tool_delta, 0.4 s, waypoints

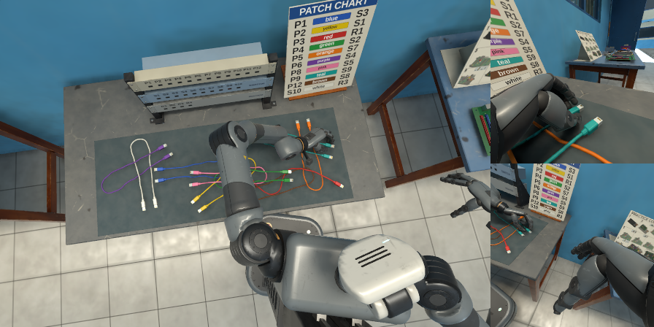R 677 972 100, -30 95 -3, -6 2 100, 96, tips 17 -13 122, 29 106 123, 6 107 125, -18 107 121. L 338 1176 336, 63 77 -14, -52 28 -80, 18, tips 18 -30 123, 25 -64 125, 6 -64 125, -13 -40 66. Base. Camera 1196, 0 98 21, 100 0 0

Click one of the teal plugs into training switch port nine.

R499501500t500500500i500500500m500500500r500500500 L498500502501499501486t498493501i500509500m500509500r500500500 B500500500
